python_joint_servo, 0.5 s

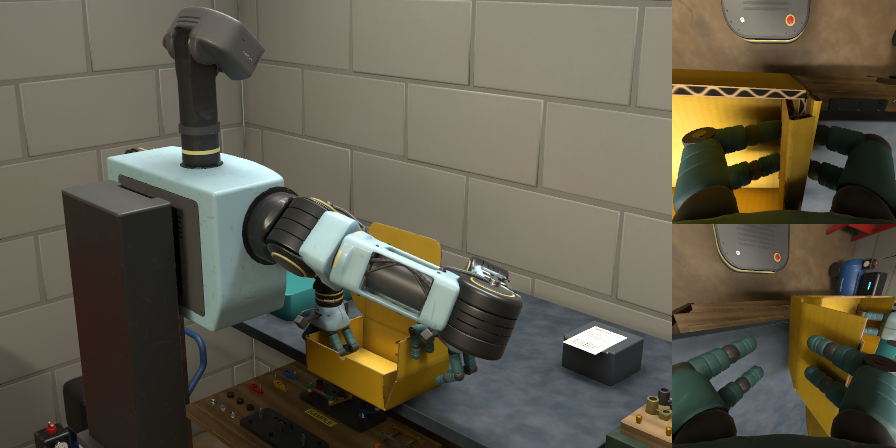R joints 43 72 -63 116 93 -63 -56, 389 -208 959, -1 47 -88, 0 88 47, 48, tips 19 -33 119, 19 30 122, -19 30 121, -19 -30 122. L joints 56 33 -88 99 59 -79 -21, 402 92 855, 0 0 -100, 0 100 0, 3, tips 19 12 106, 19 -7 103, -19 -8 104, -19 10 104. Torso joints 799. Base. Camera -670 -1120 1669, 64 71 -30, 74 -67 -1
right.servo_j([0.749, 1.264, -1.095, 2.027, 1.632, -1.091, -0.973])
right.gripper.move(0.048)
right.move_thumb(0.019, -0.033, 0.119)
right.move_index(0.019, 0.030, 0.122)
right.move_middle(-0.019, 0.030, 0.121)
right.move_ring(-0.019, -0.030, 0.122)
left.servo_j([0.971, 0.571, -1.533, 1.727, 1.023, -1.371, -0.367])
left.gripper.move(0.003)
left.move_thumb(0.019, 0.012, 0.106)
left.move_index(0.019, -0.007, 0.103)
left.move_middle(-0.019, -0.008, 0.104)
left.move_ring(-0.019, 0.010, 0.104)
torso.move(0.799)
base.move(0.000, 0.000, 0.000)

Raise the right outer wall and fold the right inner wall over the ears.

right.servo_j([0.868, 0.842, -1.235, 1.953, 1.191, -1.333, -0.502])
right.gripper.move(0.060)
right.move_thumb(0.019, -0.038, 0.120)
right.move_index(0.019, 0.038, 0.120)
right.move_middle(-0.019, 0.044, 0.118)
right.move_ring(-0.019, -0.038, 0.120)
left.servo_j([0.956, 0.565, -1.547, 1.707, 1.008, -1.348, -0.379])
left.gripper.move(0.000)
left.move_thumb(0.019, 0.005, 0.101)
left.move_index(0.019, 0.004, 0.097)
left.move_middle(-0.019, 0.003, 0.096)
left.move_ring(-0.019, -0.003, 0.096)
torso.move(0.798)
